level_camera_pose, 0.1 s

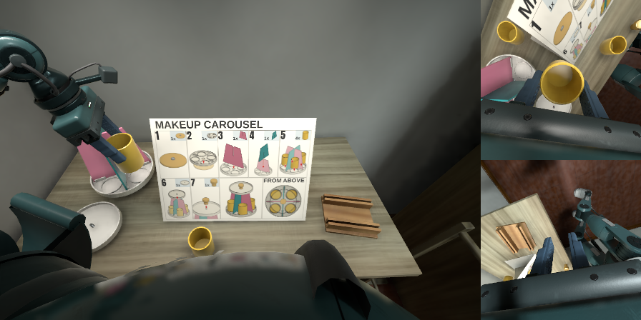R 450 341 70, -26 97 1, -8 -1 -100, 25. L -268 321 328, 26 96 9, 32 0 -95, 57. Base. Head 19 48. Camera 582, 0 74 67, 100 0 0
R612585268474597501492499400025 L433580332526596509532500405057 B500500500 E500500

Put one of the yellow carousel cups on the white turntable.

R612585268475597502492500400025 L420577335525596509532500405054 E501500
